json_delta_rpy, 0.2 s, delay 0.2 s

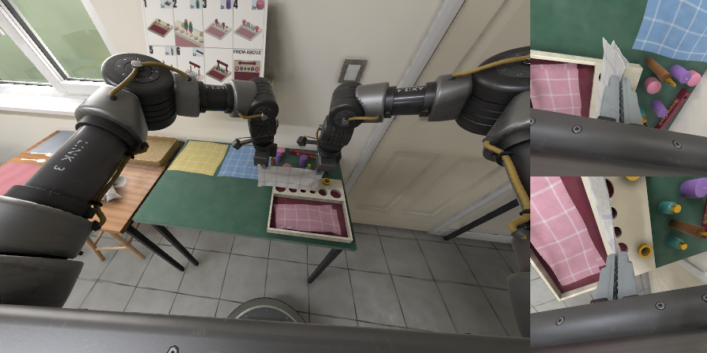R 587 -172 968, 21 -2 -98, 97 -10 21, 2. L 608 30 968, 20 -2 -98, 97 -10 20, 2. Base. Head 3 49. Camera 129 4 1446, 66 3 -75, 5 -100 0

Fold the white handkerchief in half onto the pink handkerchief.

{"right": {"position": {"x": 5.4, "y": -21.1, "z": -1.1}, "rotation": {"roll": -0.3, "pitch": -1.3, "yaw": 0.0}, "grip": 0.00}, "left": {"position": {"x": 4.5, "y": -21.3, "z": -1.2}, "rotation": {"roll": 0.2, "pitch": -0.9, "yaw": 0.0}, "grip": 0.00}}
